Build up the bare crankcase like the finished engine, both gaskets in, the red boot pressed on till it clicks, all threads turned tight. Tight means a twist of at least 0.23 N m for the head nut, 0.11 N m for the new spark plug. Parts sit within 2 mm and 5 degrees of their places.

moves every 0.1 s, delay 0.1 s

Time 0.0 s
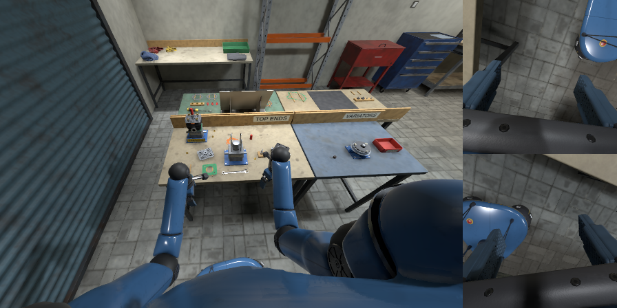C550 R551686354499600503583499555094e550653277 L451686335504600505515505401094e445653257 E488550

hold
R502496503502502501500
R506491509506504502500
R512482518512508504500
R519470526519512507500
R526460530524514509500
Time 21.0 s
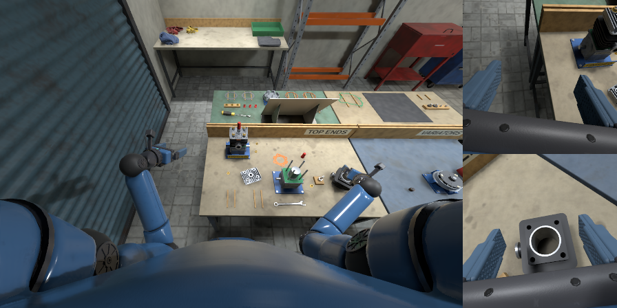C556 R660680341547564561579500439094e569652256 L432643354519563575597500475094e443654250 E500556

L432487505501480500500
L435488504500482500500
L438488504500484500500
L448489503501486501500
L464493502500490501500
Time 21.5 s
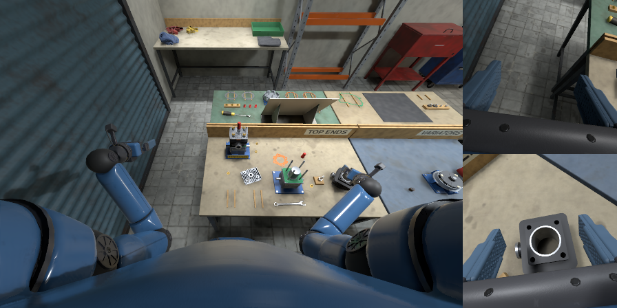C556 R660680341547564561579500439094e569652256 L400636356496562578600499506094e435653260 E500556

L480496501500495500500
hold
L499499500
hold
hold
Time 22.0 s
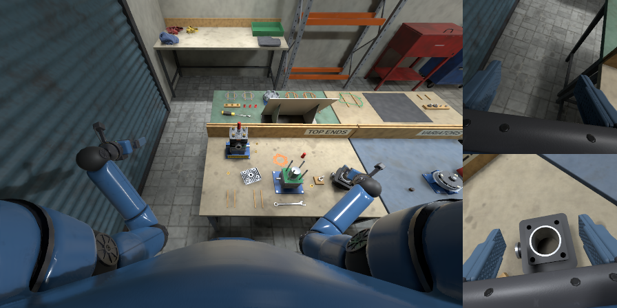C556 R660680341547564561579500438094e569652256 L390634357489562578599500515094e432652263 E500556

hold
hold
L500500500
hold
L500500500
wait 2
R501505502
R503512503 L500500500
R505519505500499500500
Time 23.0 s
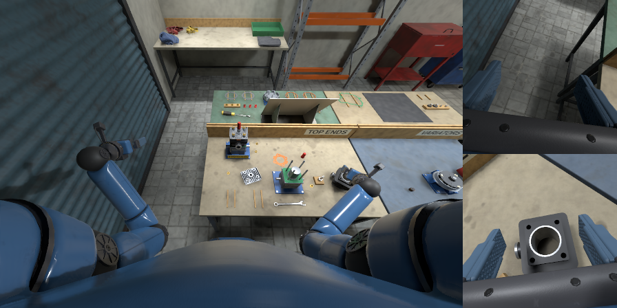C556 R660682341547564561579500438094e570652256 L390635357488562578599500515094e432652263 E500556

R506525506
R504524505
R502520503
R501515501
R500511499
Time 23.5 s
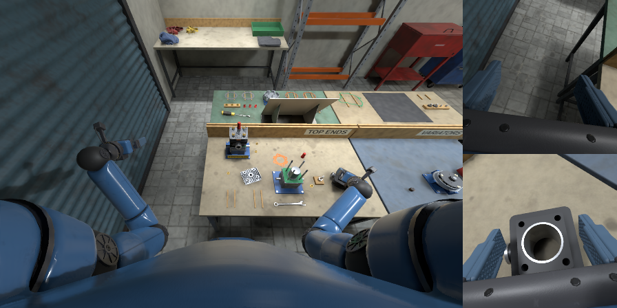C556 R662694343547564561579500439094e572651258 L390635357488562578599500515094e432652263 E500556

R499506499
hold
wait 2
R500500500500500500460
R500500500500500500460
R500499500500500500460
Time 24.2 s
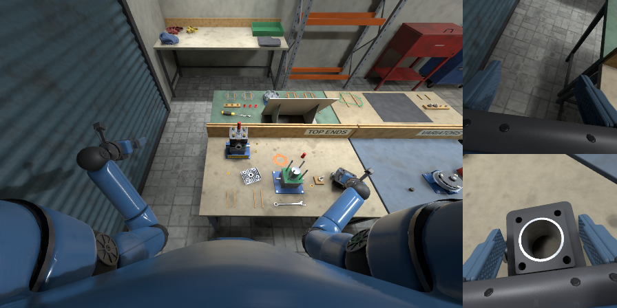C556 R662696343547564561579500439094e572651258 L390635357488562578599500515094e432652263 E500556

R500499500500500500460
R500499500500500500460
R500500500500500500490
R500496500500500500490
R500490500500500500490
R501482500
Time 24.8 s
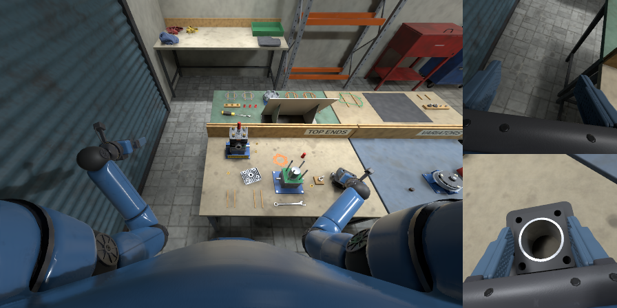C556 R662696343547564561579500439068e572651258 L390635357488562578599500515094e432652263 E500556

R501474500
R497465499501499499500
R493457499501497499500
R490451499502496499500
R486448500502495499500
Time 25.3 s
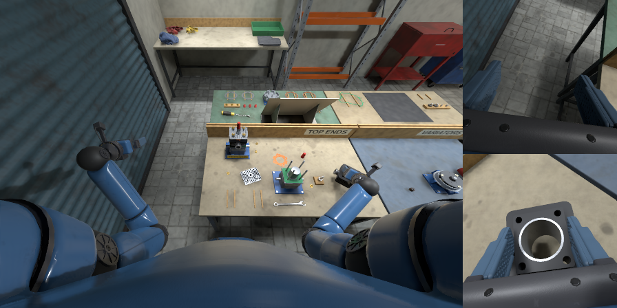C556 R661686343545565561580500440068e571651258 L390635357488562578599500515094e431651262 E500556

R481447501501494499500
R476448501501493499500
R470450500502492499500
R464453500502490499500
R459458501501489499500
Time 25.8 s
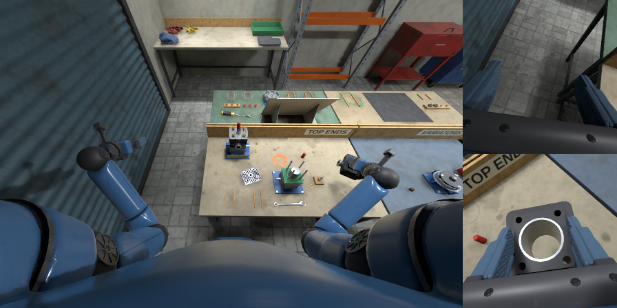C556 R649657343537565566587500451068e571651258 L390635357488562578599500515094e431651262 E500556

R456462501501488499500
R452467500501486499500
R449472500502485499500
R447476500502485500500
R445480499501484500500
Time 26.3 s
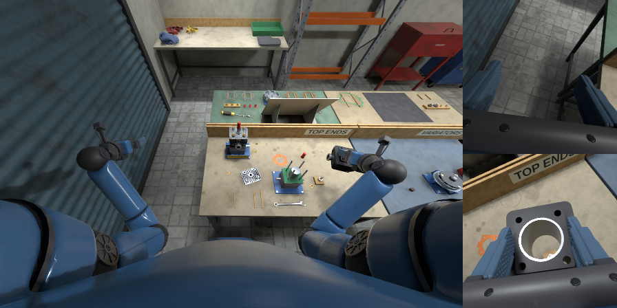C556 R625640344521565573596500473068e568652258 L390635357488562578599500515094e431652262 E500556

R444484499501482499500
R443487499501481500500
R444490499501481500500
R445494498501481500500
R446496498501481500500
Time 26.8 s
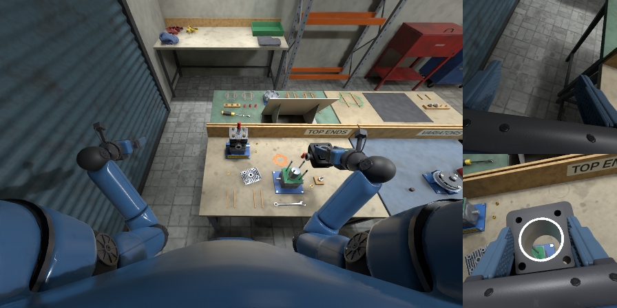C556 R596633344496565576600500505068e563653256 L390635357488562578599500515094e432652263 E500556

R448497498501481500500
R448498497501481500500
R449499496501481500500
R450500496500481501500
R450501496500481501500
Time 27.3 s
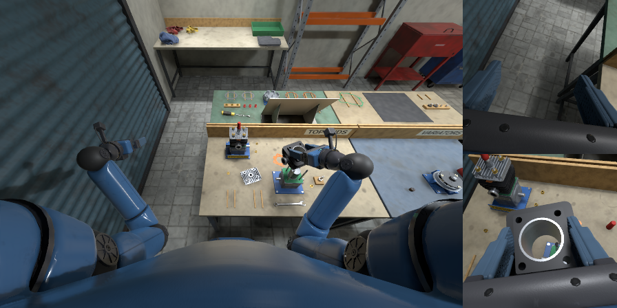C556 R568633344470565570592499539068e559654254 L390635357488562578599500515094e432652263 E500556

R451502496501481500500
R451503495501481500500
R451503495501481501500
R451502495500481501500
R451502495500481501500
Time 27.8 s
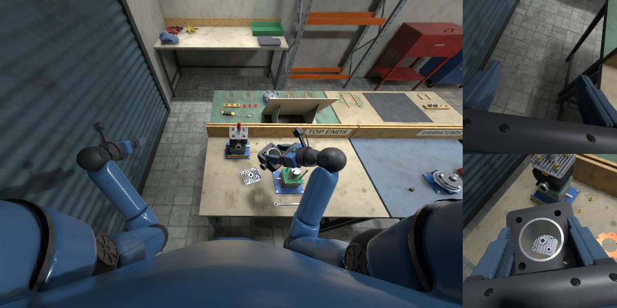C556 R541636342448565556573500569068e556654254 L390635357488562578599500515094e432652263 E500556

R450502495501481501500
R450502495501481501500
R449501495500481501500
R448500495500482500500
R446499495500482500500
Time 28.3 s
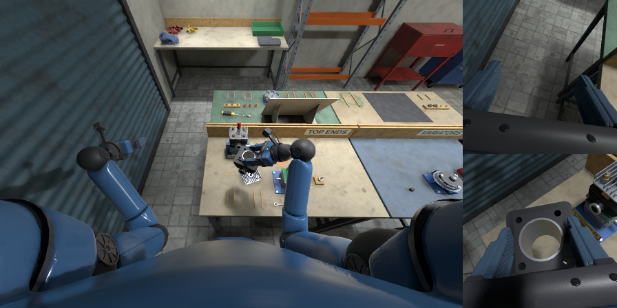C556 R514639341431565534544500590068e553653260 L390635357488562578599500515094e432652263 E500556

R446497494500482501500
R447494494500483501500
R448492495500485501500
R451489496500486501500
R459488496501489501500
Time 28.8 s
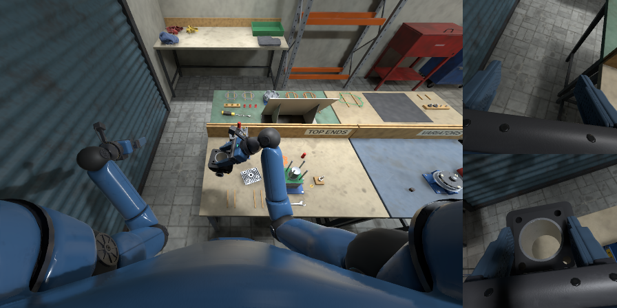C556 R484639339425565510514500599068e545650271 L390635357488562578599500515094e432652262 E500556

R470490497501492501500
R482492497500495501500
hold
hold
hold
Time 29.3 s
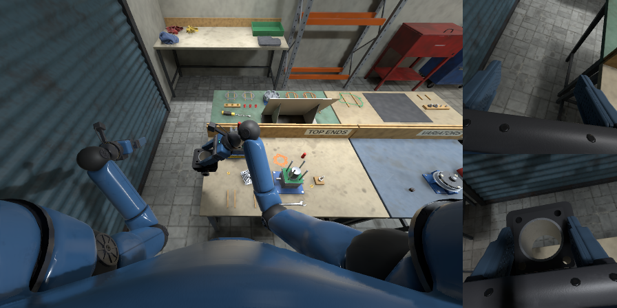C556 R470636338424565500500500600068e539646278 L390635357489562578599500515094e432652262 E500556

hold
R500497499
hold
hold
R500496498500500501500
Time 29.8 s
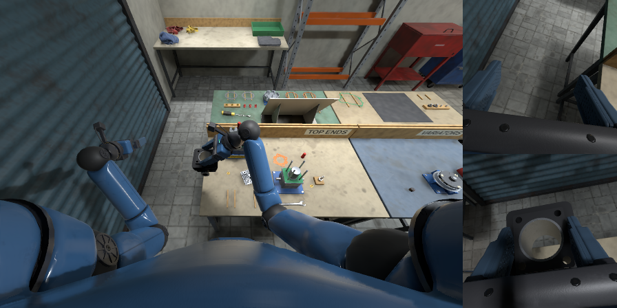C556 R470636338424565500500500600068e539646278 L390635357489562578599500515094e432652262 E500556

hold
hold
R501497499
hold
B500496500
B501490500
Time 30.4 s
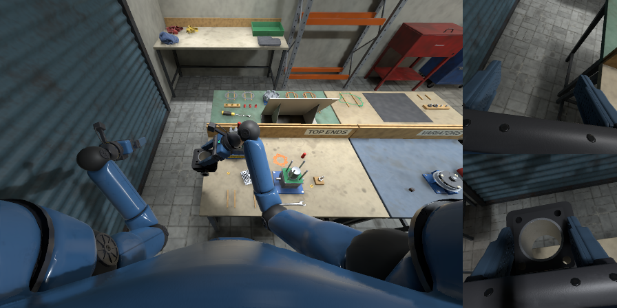C556 R470636338423564500500500600068e539646278 L390635357489562578599500515094e432652263 E500556

B501482500
B501475499
B501467499
B501461499
B501455500
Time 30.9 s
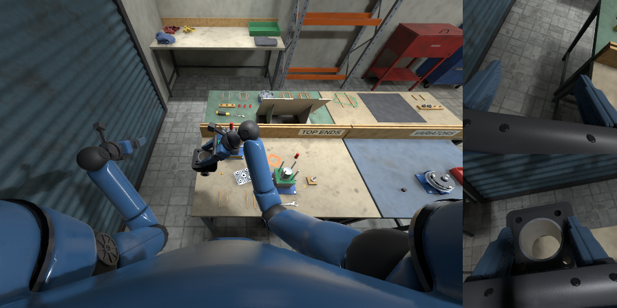C556 R470636338424564500500500600068e537646278 L390635357489562578599499515094e430652262 E500556

B502451500
B502446500
B502442499
B502439499
B502437499
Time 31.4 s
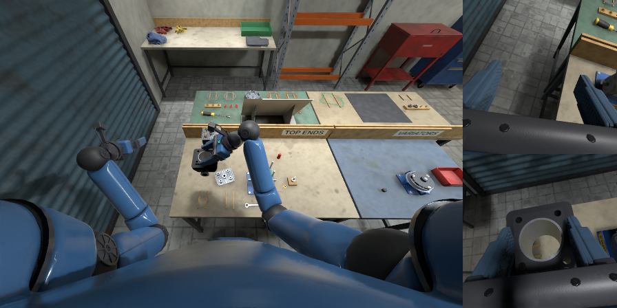C556 R470636338424564500500500600068e536646278 L391635357489562578599499515094e429652262 E500556

B502435499
B502434499
B502434499
B502435499
B502437499
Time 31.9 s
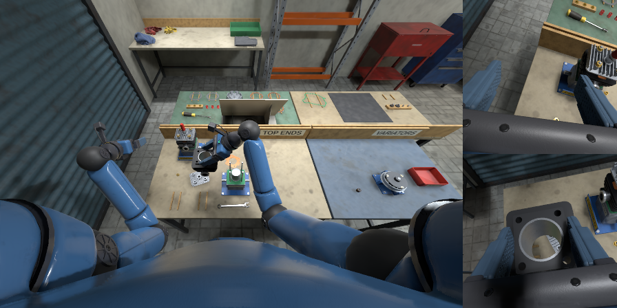C556 R470636338423564500500500600068e535646278 L390635357488562578599500515094e428652262 E500556

B501439500
B501442500
B502446499
B502451499
B501457499
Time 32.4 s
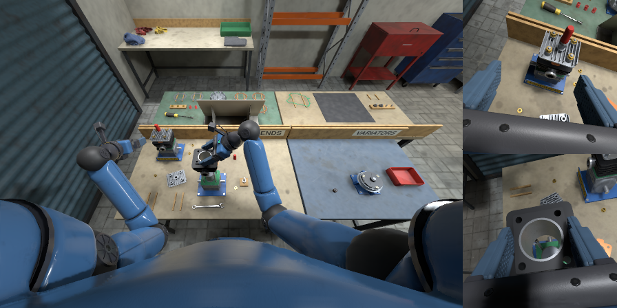C556 R469636338423564500500500600068e535646278 L390635357488562578599500515094e428652263 E500556

B501463500
B501469500
B501475500
B501482499
B500490500
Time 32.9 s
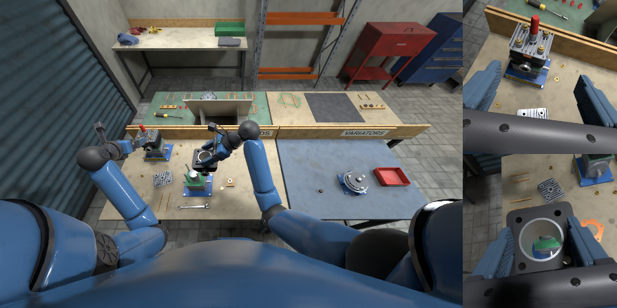C556 R469636338423564500500500600068e537646278 L390635357488562578599500515094e430652262 E500556

hold
hold
hold
hold
hold
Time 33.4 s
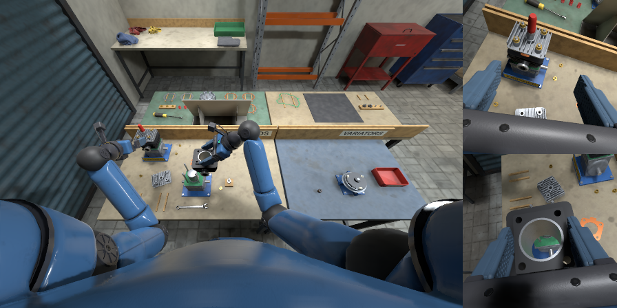C556 R470636338424564500500500600068e540646278 L391635357489562578599500515094e433652263 E500556

hold
R506501499
R506505498
R506507498
R505506498500499501500
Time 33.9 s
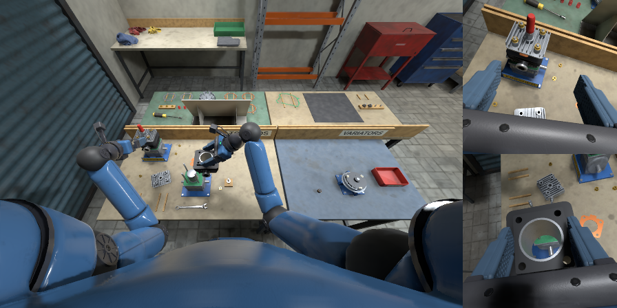C556 R471638338423564500500500600068e539647277 L390635357488562578599500515094e432652262 E500556

R504503498
hold
hold
hold
hold
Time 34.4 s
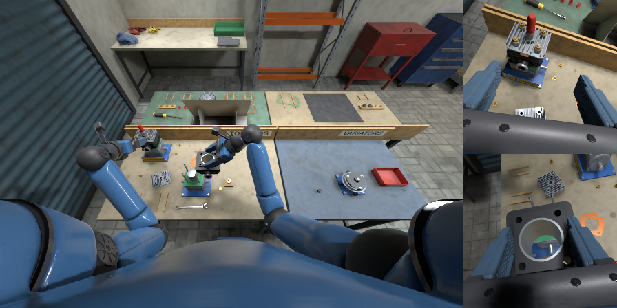C556 R472641337423564500500500600068e541648275 L390635357488562578599500515094e432652262 E500556

hold
hold
R501496499
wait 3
R492497499
R482498499
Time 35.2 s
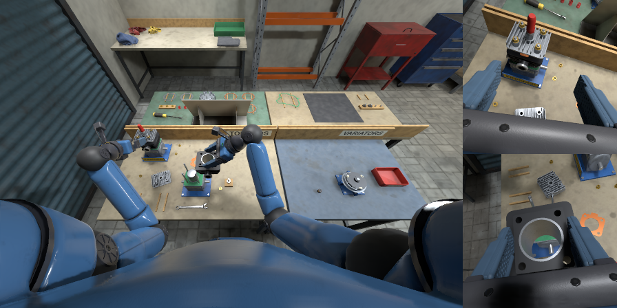C556 R472640337423564500500500600068e541648275 L390635357488562578599500515094e432652263 E500556

R470498499
R461499500500501500500
R459499499
R463500499
R476503500
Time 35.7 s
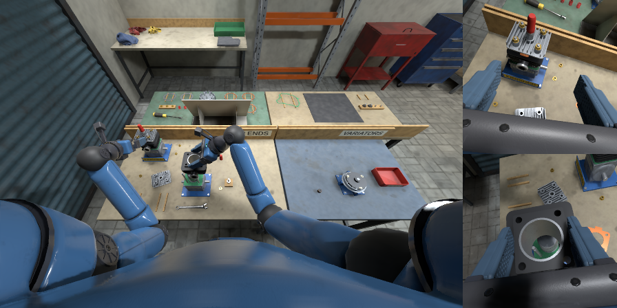C556 R455642338423564500500500600068e534645278 L390635357488562578599500515094e432652262 E500556

R489504499
R498502499
hold
hold
hold
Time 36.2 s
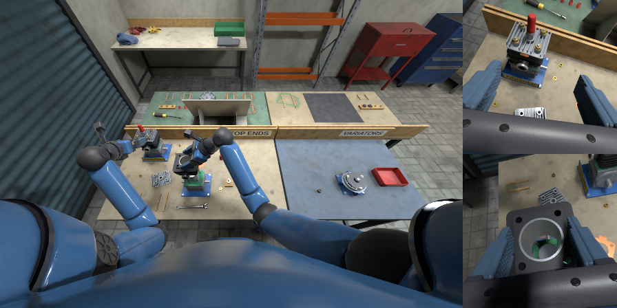C556 R447645338423564500500500600068e531644278 L390635357488562578599500515094e432652263 E500556

R501497499
R501498499501501501500
R501500499
R501501499
R501501499
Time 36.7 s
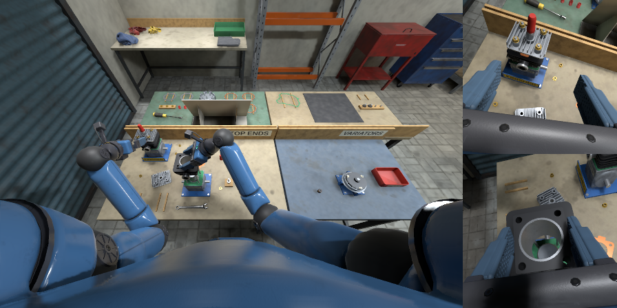C556 R448645338423564501501499600068e531645277 L390635357489562578599500515094e432652262 E500556

R501501499
R501500499
hold
hold
hold
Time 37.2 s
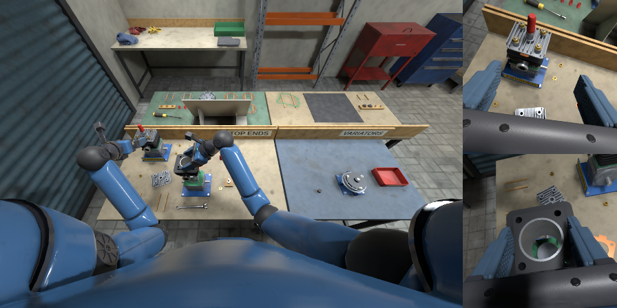C556 R448647338423564501501499600068e531645277 L390635357489562578599500515094e432652263 E500556

hold
hold
R502496499
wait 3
R501501499
R501507499
R501512499
R502515499
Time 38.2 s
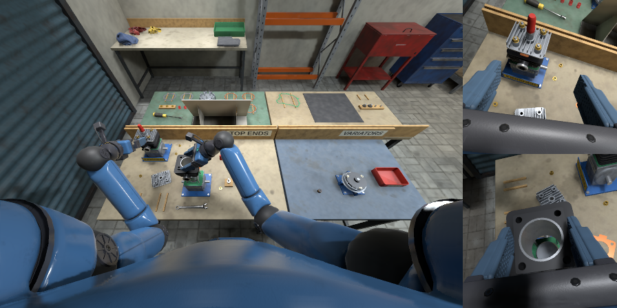C556 R448649338423564501501499600068e532646276 L390635357489562578599500515094e432652263 E500556

R502517499
R502516499
R502516498499500500500
R501517499
R501517499
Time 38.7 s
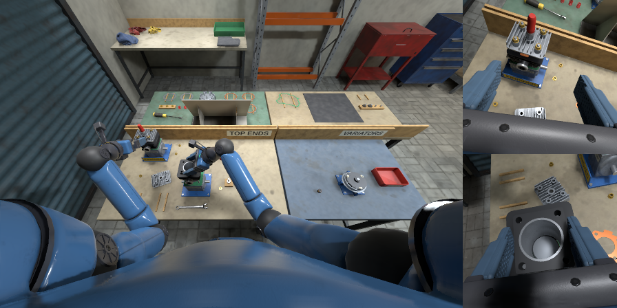C556 R448660338423564501501500600068e534647273 L390635357489562578599500515094e432652263 E500556

R502516499
R502513499
R502511499
R501508499
R501505499
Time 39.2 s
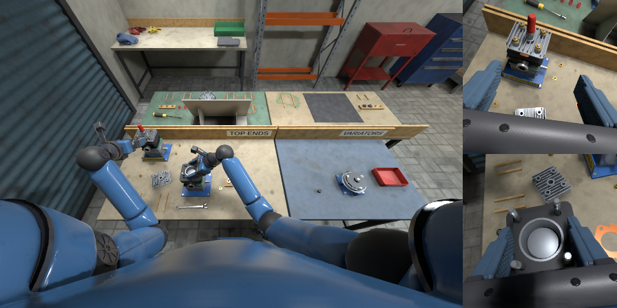C556 R448670338423564501501500600068e535648271 L390635357489562578599500515094e432652263 E500556

hold
hold
R501500499500499500526
hold
R501499498
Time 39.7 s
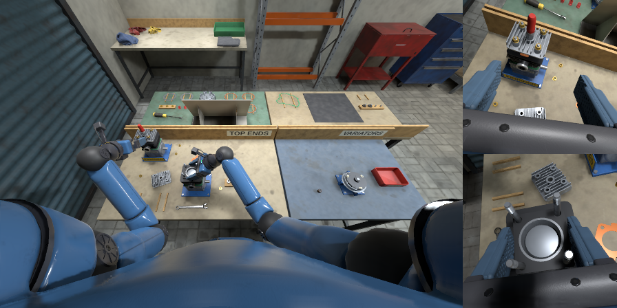C556 R448672338423564501501500600068e535648271 L390635357489562578599500515094e432652263 E500556

hold
hold
R501501499
R501500500 L500501501500501501497
R506495500 L501506505497505505500
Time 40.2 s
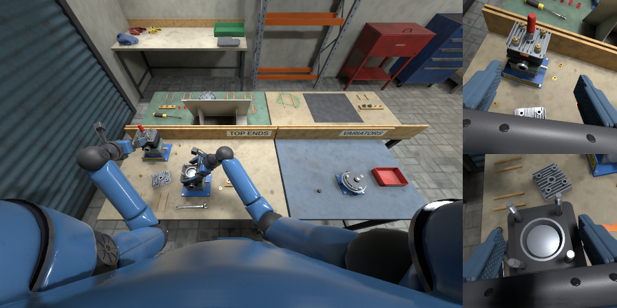C556 R448672338423564500500500600094e535648272 L390635357488562578599500515094e432652263 E500556

R512488500 L503512510494511510500
R520481500500501500500 L507522518491521519500
R528476500500502500500 L511531525487531526497
R539477502500506500500 L514534527486536529500
R548480505500510500500 L516535526486539530497
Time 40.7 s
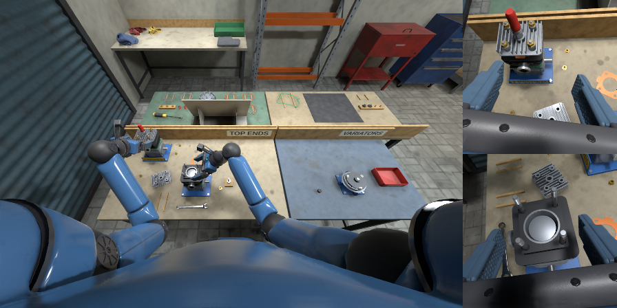C556 R457664338423564502502500600094e539649270 L393645365494570571595527482088e431650268 E500556

R555484507499513500500 L519534523486542529500
R558485507499516500500 L522532521487543527497
R559487508500518501500 L523531519488544525500
R560488509501519501500 L523530516489545524497
R561488509500520500500 L524530513490547522500
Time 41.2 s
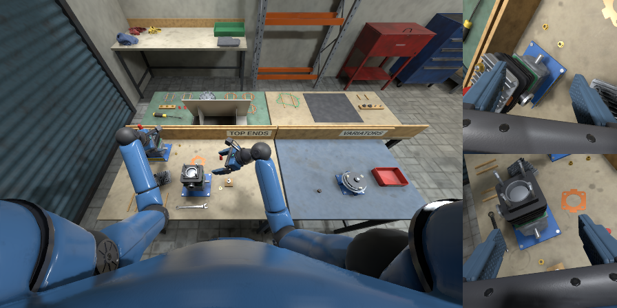C556 R483655341426564519525500597094e549653260 L403662377502584555538550422082e431646279 E500556

R561489509500521500500 L526529512490547520497
R561490509500522500500 L527527510490548519500
R562489510500523500500 L527527507491549518497
R563489510500524500500 L528527505491549515500
R563490509500524500500 L528527503491549513497
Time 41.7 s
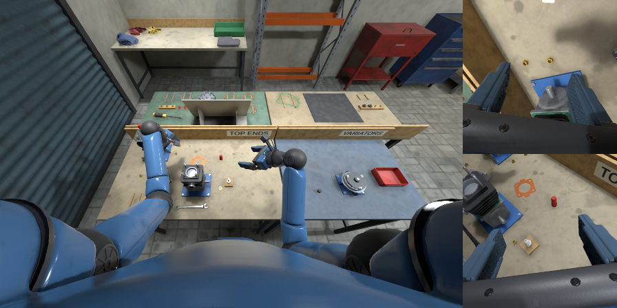C556 R520648346440563549564500577094e553654250 L418680384506595531435527429073e434641290 E500556

R564490509501524500500 L528526500491550512500
R564490509501524500500 L528526497491551510497
R565491508500524499500 L526526495491549508500
R565490508500524499500 L524524494491545507497
R565490508500524500500 L518517494493534504500
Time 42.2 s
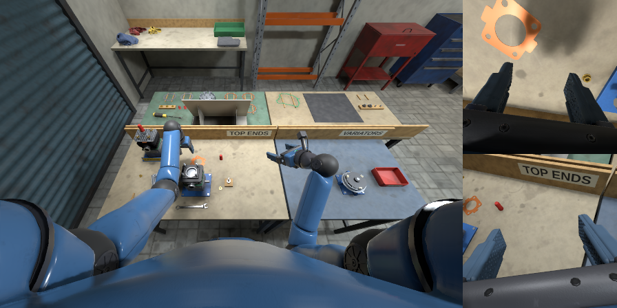C556 R555643351467562571591500542094e555654248 L434695384503600508401502511067e440636299 E500556

R565490508500523500500 L511510495496522502497
R565490507501521499500 L505505497498511501500
R564490506501520499500 L502501499499503500497
R561490505500519500500
R555491505500516500500 L500499500500499500497
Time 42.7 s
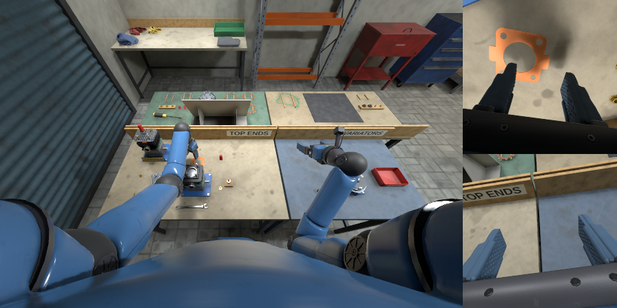C556 R591637354498562579600500502094e560653256 L439701381500600500412500547058e443634302 E500556

R541494504500511499500
R526496503500507499500 L500500500501500500497
R512498501
R503498500 L499500499500500500497
hold
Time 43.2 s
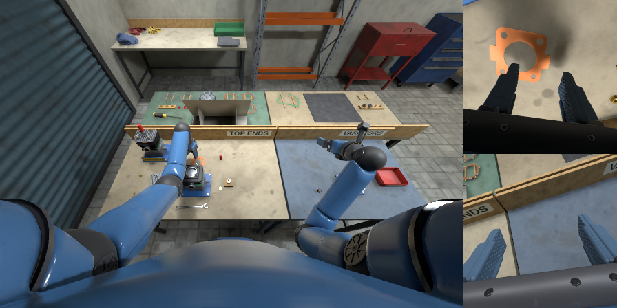C556 R609634355512562578599500484094e567651262 L439701381500600500412500547052e442634302 E500556

L500499500500500500497
hold
L500500500500500500497
R500501501
R499501501 L499500499500500500497
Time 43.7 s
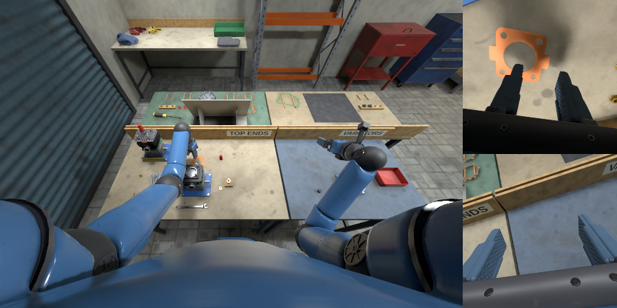C556 R610634356513562578599500484094e567651262 L439701381500600500412500547043e443634302 E500556

hold
R500500500 L499499500500500500497
L500499500
hold
L500503500
